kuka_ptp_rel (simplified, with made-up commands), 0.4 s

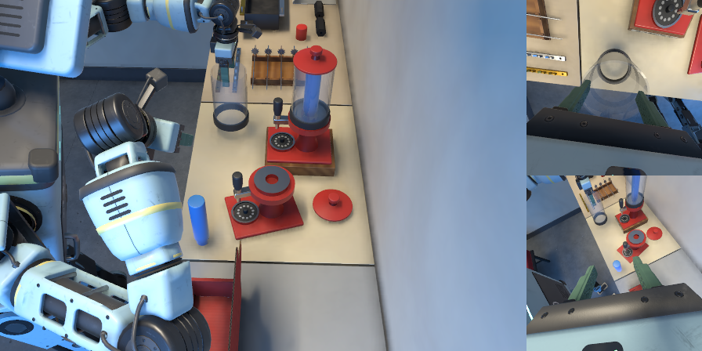R joints 108 46 -43 132 -77 88 34, 331 -107 496, 37 57 -73, 84 -54 0, 65. L joints 99 54 -81 79 -94 94 3, 539 398 224, 0 0 -100, -38 -93 0, 81. Torso joints 490. Base. Camera 330 -752 1106, 17 63 -76, 97 -26 1

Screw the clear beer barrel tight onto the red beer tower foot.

R: PTP_REL {A1 0.12, A2 -0.10, A3 -0.02, A4 -0.01, A5 0.00, A6 0.04, A7 0.11}
L: PTP_REL {A1 5.54, A2 -7.41, A3 -0.02, A4 2.25, A5 2.91, A6 5.12, A7 21.92}
L: GRIP(86.2)
